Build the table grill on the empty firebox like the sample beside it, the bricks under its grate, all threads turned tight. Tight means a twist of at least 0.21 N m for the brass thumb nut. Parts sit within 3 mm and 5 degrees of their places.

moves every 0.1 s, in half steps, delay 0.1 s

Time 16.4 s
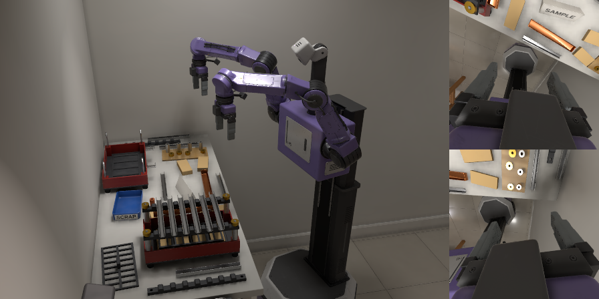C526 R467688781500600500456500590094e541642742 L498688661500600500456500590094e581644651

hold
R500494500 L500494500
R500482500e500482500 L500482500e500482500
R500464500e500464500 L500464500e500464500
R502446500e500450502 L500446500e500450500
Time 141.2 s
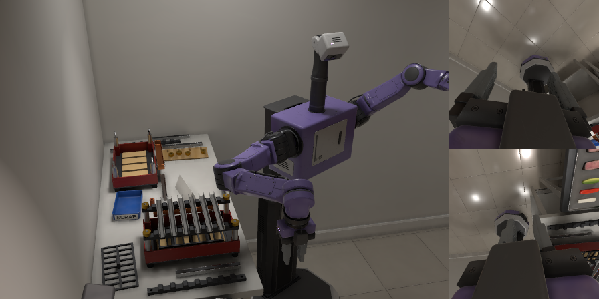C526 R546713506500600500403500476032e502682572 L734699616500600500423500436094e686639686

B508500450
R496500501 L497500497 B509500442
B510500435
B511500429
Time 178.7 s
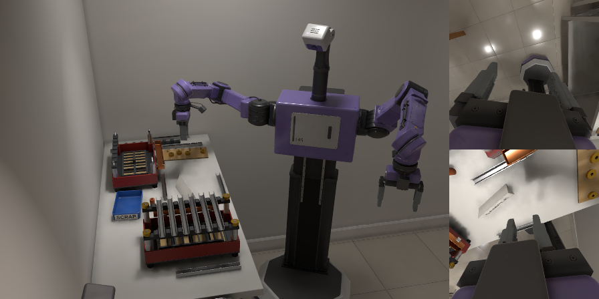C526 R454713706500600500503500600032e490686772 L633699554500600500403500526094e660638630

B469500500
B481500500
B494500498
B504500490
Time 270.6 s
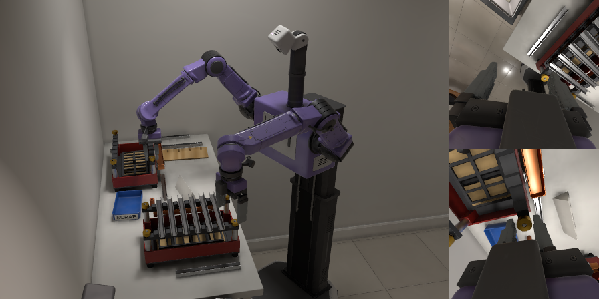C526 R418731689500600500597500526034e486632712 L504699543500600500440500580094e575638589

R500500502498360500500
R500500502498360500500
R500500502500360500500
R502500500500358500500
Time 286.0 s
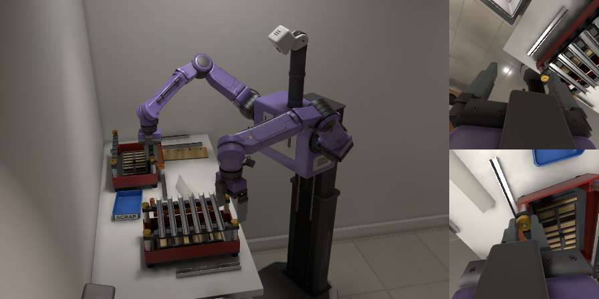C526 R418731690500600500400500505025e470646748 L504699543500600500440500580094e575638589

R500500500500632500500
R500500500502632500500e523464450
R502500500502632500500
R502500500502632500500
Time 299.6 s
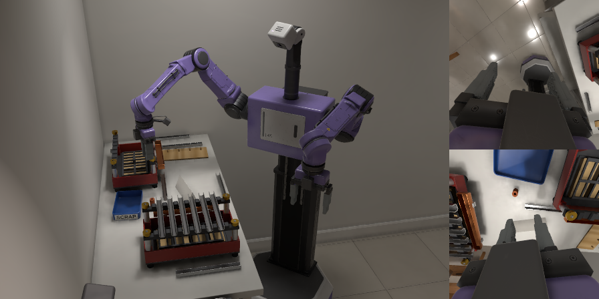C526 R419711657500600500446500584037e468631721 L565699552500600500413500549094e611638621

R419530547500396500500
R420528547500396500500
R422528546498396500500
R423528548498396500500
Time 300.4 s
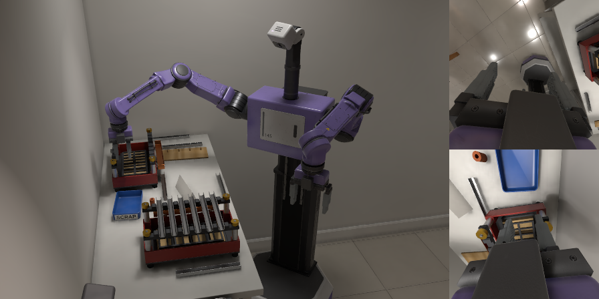C526 R390722674501600500405501469040e447652734 L565699552500600500413500549094e611638621

R437522539500416500500
R451518530500436502500
R473510516498464502500
R489502507498484502500
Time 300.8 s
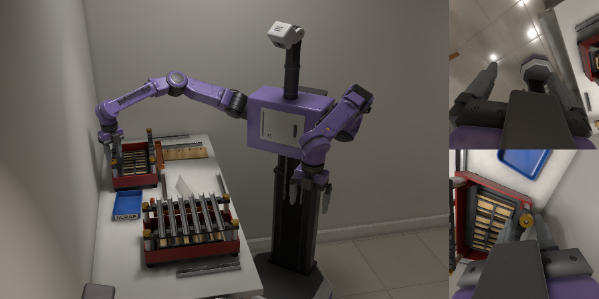C526 R379726681501600501432501427040e443661734 L565699552500600500413500549094e612638621

hold
R502498498
hold
hold
hold
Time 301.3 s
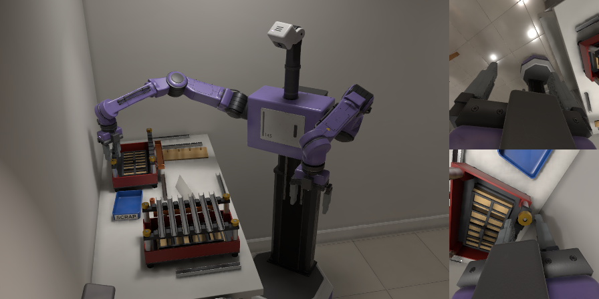C526 R378726682500600500434500424040e443662735 L565699552500600500413500549094e611638621

hold
hold
R502498498
hold
hold
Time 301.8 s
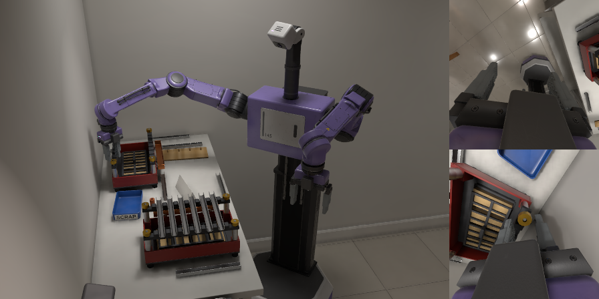C526 R378726681500600500434500425040e443662735 L565699552500600500413500549094e611638621

hold
R500512500
R498524500
R498528500
R498522500500500500460
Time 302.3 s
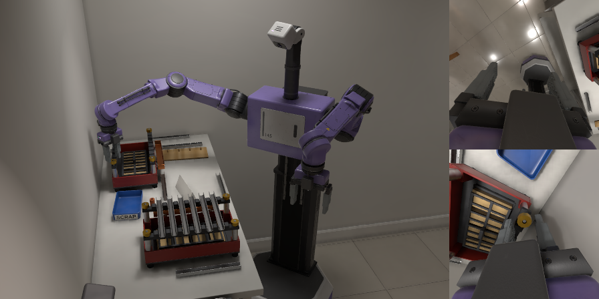C526 R378727681500600500434500425040e442663734 L565699552500600500413500549094e611638621

R500512500
hold
hold
R500504500500502500500
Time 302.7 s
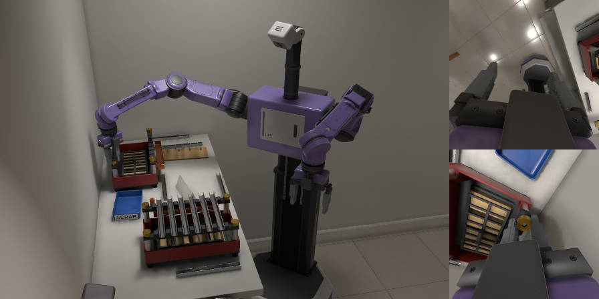C526 R378730681500600500434500425026e442664734 L565699552500600500413500549094e611638621

R500504500500514500500
R500504500500534500500
R500504500502572500500
R500502500502608500500
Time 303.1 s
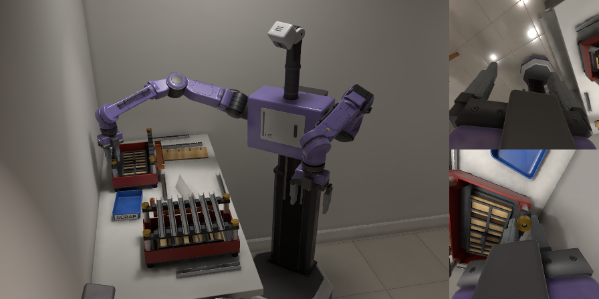C526 R378730681500600500425500434026e442663734 L565699552500600500413500549094e611638621

R500502500502630500500e507486484
R500502500500638500500
R500502500500638500500
R500502500500638500500
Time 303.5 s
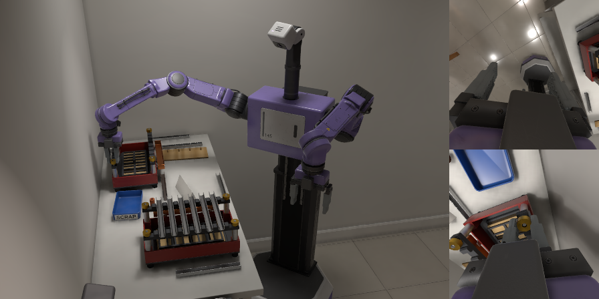C526 R378730681500600500400500508025e444660732 L565699552500600500413500549094e611638621

R500502500502638500500
R500502500502638500500
R500502500500638500500
R500502500500636500500e511486475
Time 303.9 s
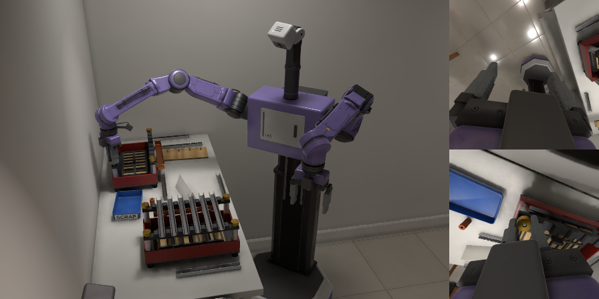C526 R378730681500600500442500581025e446656727 L565699552500600500413500549094e611638621

R500502500500636500500
R500502500500638500500
R500502500500638500500
R500502500502638500500
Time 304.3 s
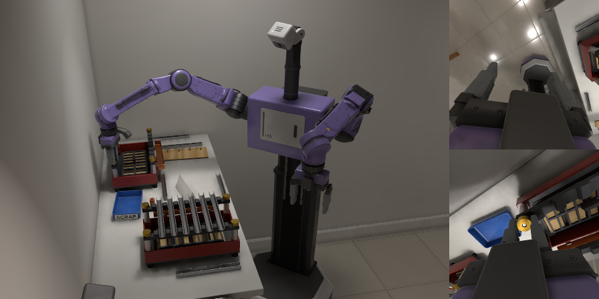C526 R378730681500600500524500597025e448653722 L565699552500600500413500549094e611638621

R500502500502636500500
R500502500502636500500e510496473
R500502500502638500500
R500502500500630500500
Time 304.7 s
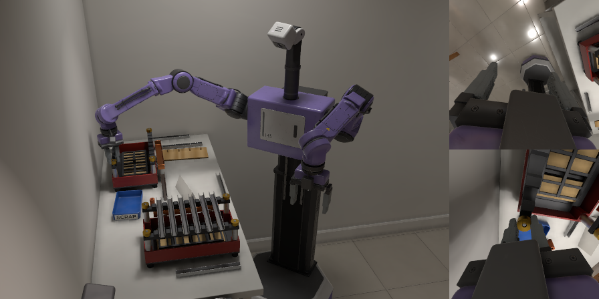C526 R378730681500600500590500545025e451652716 L565699552500600500413500549094e611638621

R500502500500590500500
hold
hold
hold
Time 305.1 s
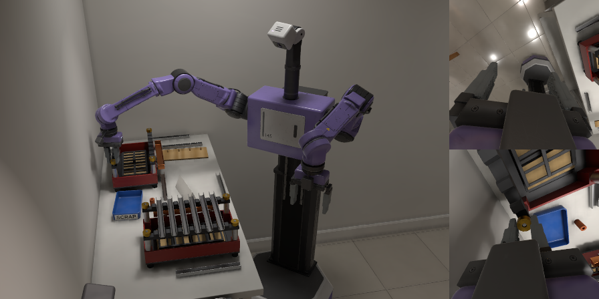C526 R378730681500600500600500495025e452651712 L565699552500600500413500549094e611638621

R500502500502484500510
R500502500502464500509
R500500500500426500500
R500498500498396500500
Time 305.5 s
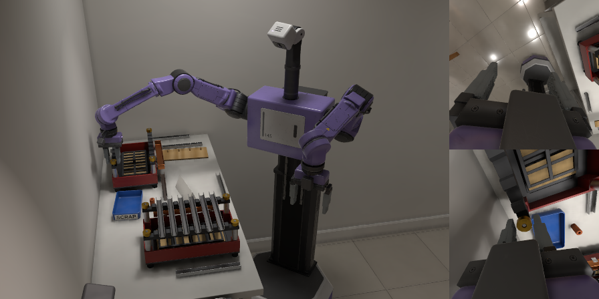C526 R378731681500600501600500509034e452652712 L565699552500600500413500549094e611638621

R500498500498374500500
R500500502500368500500
R500500500500366500500
R500500500500366500500
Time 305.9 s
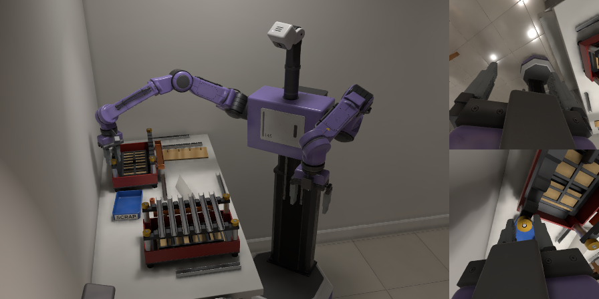C526 R378731681500600500565500576034e450652717 L565699552500600500413500549094e611638621

R500500498500368500500e483514535
R500498500500368500500
R500498502500368498500
R500500502500366498500
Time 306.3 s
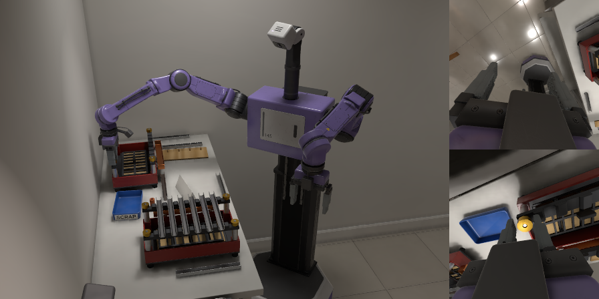C526 R378731681500600500487500599034e448654723 L565699552500600500413500549094e611638621

R502500500500366500500
R502500498498366500500
R500500500498368500500
R500500500500368500500e487524525
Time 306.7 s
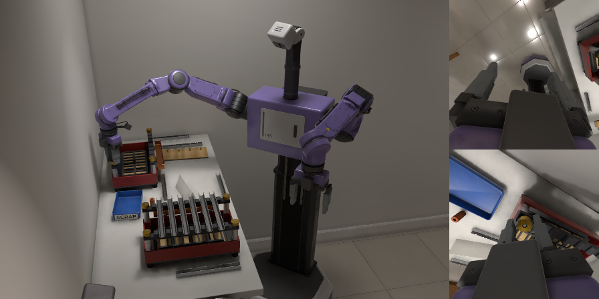C526 R378730681500600500417500556034e445657728 L565699552500600500413500549094e611638621

R500500502500368500500
R500500500500366500500
R500500500500366500500
R500500500500374500500
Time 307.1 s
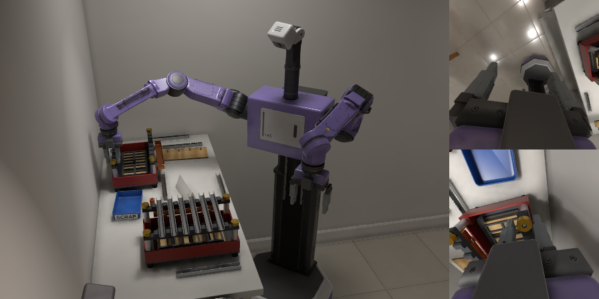C526 R378731681500600500403500475034e443661732 L565699552500600500413500549094e611638621

R500498500500414500500
R500500500500458500500
hold
hold
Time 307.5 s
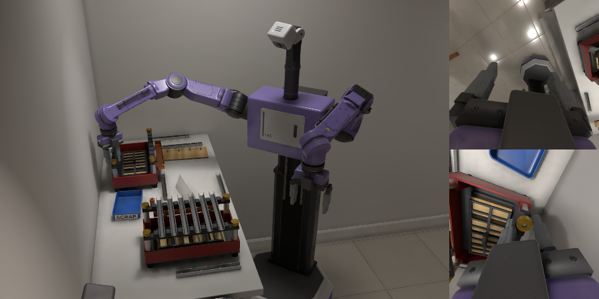C526 R378731681500600501426500432034e442663733 L565699552500600500413500549094e611638621

hold
R502498500500516500466
R502498500500538500500
R500498500500574500500
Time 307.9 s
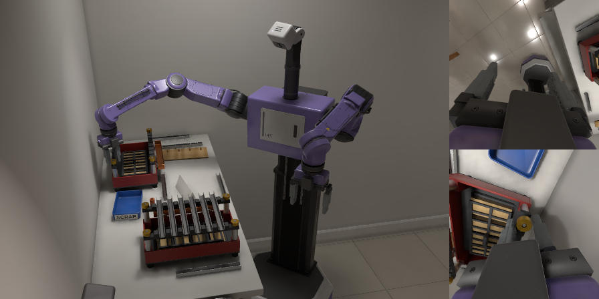C526 R378731681500600501423501436025e442663733 L565699552500600500413500549094e611638621

R500500500500606500500e504490491
R500500500500626500500
R500500500500632500500
R500500500500632500500
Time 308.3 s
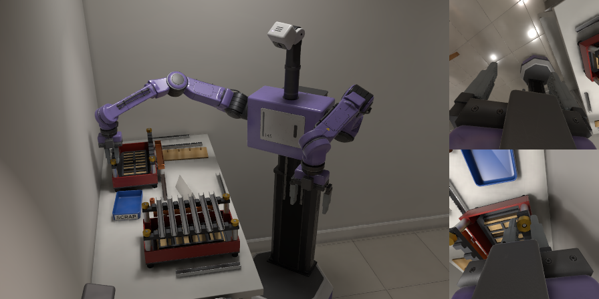C526 R378731681500600500400500496025e443661732 L565699552500600500413500549094e611638621

R500500500502634500500
R500500500502634500500
R500500500502634500500
R500500500500632500500e512484479
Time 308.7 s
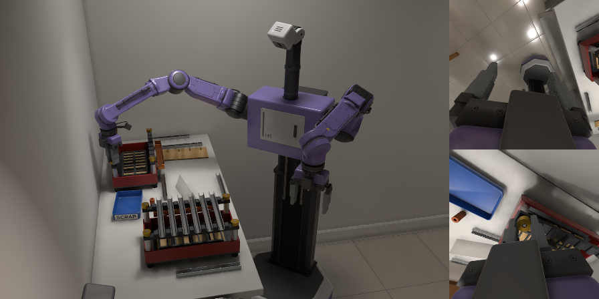C526 R378731681500600500431500572025e445657727 L565699552500600500413500549094e611638621

R500500500502632500500
R500500500502634500500
R500500500502634500500
R500500500502634502500
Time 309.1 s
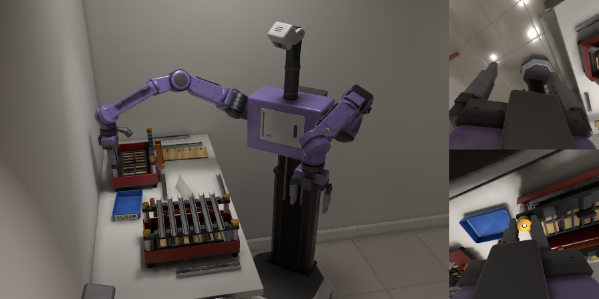C526 R378731681501600500508500600025e448654723 L565699552500600500413500549094e611638621

R500500500502632502500e512490473
R500500500502632500500
R500500500502634500500
R500500500502634500500
